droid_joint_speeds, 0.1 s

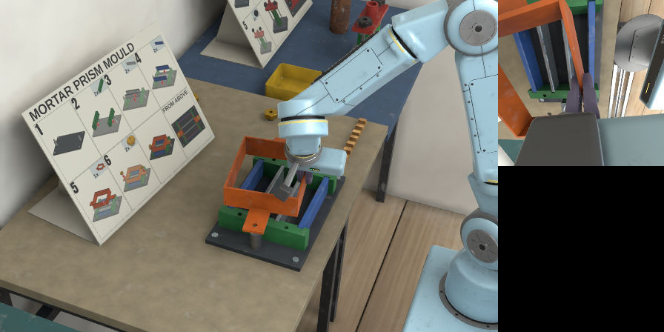R joints 24 15 41 124 -55 64 104, 438 5 930, 5 -34 -94, -99 -16 1, 3. Torso joints 414. Camera 102 1130 1893, 29 -72 -63, -92 -39 2

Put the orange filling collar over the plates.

[0.04, 0.03, -0.16, 0.14, 0.02, -0.09, 0.41, 1.00, 0.000]
